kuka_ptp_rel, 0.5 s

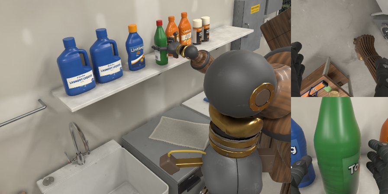R joints 34 60 118 0 -82 136, 587 -594 655, 71 -70 0, -70 -71 0, 102, tips 0 -61 145, 23 59 147, 0 59 147, -23 59 147. L joints -13 144 44 -39 114 -117, 425 601 761, 0 0 -100, 0 -100 0, 126, tips 0 76 145, 23 -74 147, 0 -74 147, -23 -74 147. Torso joints 892. Camera 492 857 1129, 14 -86 -50, -99 -10 -10

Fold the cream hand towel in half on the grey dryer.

R: PTP_REL {A1 -1.71, A2 3.90, A3 12.50, A4 3.16, A5 -12.02, A6 3.90}
R: GRIP(102.6)
L: PTP_REL {A1 -0.36, A2 0.12, A3 -0.29, A4 0.17, A5 0.01, A6 -0.07}
